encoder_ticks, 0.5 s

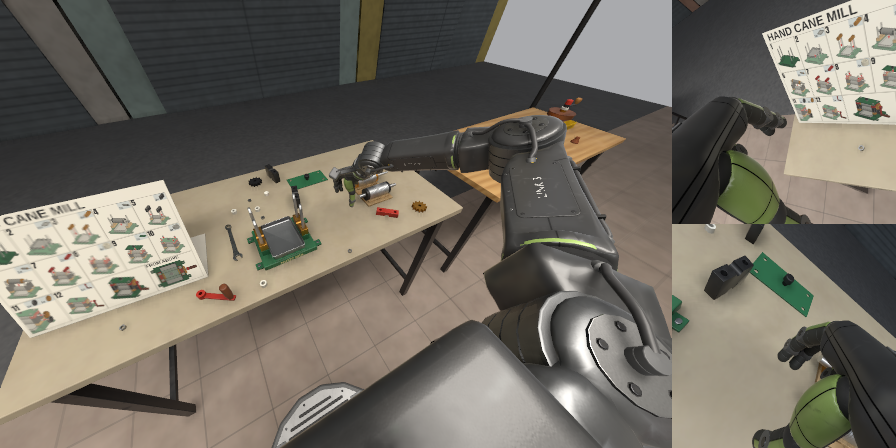R joints 100 53 -123 84 -109 35 -134, 601 -342 923, 1 0 -100, 100 0 1, 70, tips 15 4 124, 24 89 125, 6 90 125, -10 40 66, -22 39 60. L joints 114 71 -86 125 -107 104 -99, 413 336 1153, 0 0 -100, -83 -56 -1, 96, tips 15 10 123, 24 -103 125, 6 -104 125, -10 -40 66, -21 -40 59. Torso joints 449. Base. Head -28 47. Camera 93 -37 1418, 60 -32 -73, -47 -88 0
3187,2650,652,2999,809,2450,521,70,15,4,124,24,89,125,6,90,125,-10,40,66,-22,39,60,3341,2860,1069,3474,834,3234,920,96,15,10,123,24,-103,125,6,-104,125,-10,-40,66,-21,-40,59,449,0,0,2048,1730,2583

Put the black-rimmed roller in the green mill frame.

3182,2652,652,2990,820,2443,508,70,15,4,124,23,90,125,6,90,125,-10,41,66,-21,39,60,3341,2848,1069,3472,835,3239,928,96,15,10,123,23,-104,124,6,-105,125,-10,-40,65,-21,-40,59,449,15,-59,2048,1730,2583
